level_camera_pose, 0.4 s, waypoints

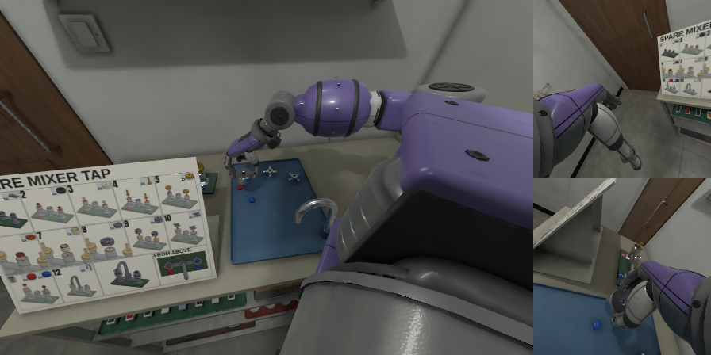R -70 355 404, 1 100 -1, -98 1 20, 41, tips 15 17 124, 24 74 125, 6 73 125, -10 42 56. L -424 166 -171, 0 100 0, 86 0 -51, 96, tips 15 12 123, 21 -106 124, 4 -106 125, -13 -107 122. Base. Head -60 43. Camera 485, 0 68 74, 100 0 0
R482589351501600499402501520041t500500500i500500500m500500500r500500500 L394541207500600500586500449096t500500500i500500500m500500500r500500500 B500500500 E500500

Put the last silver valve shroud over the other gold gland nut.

R447579368500600500416500554027t501512498i499494499m500495498r500500501 E501500
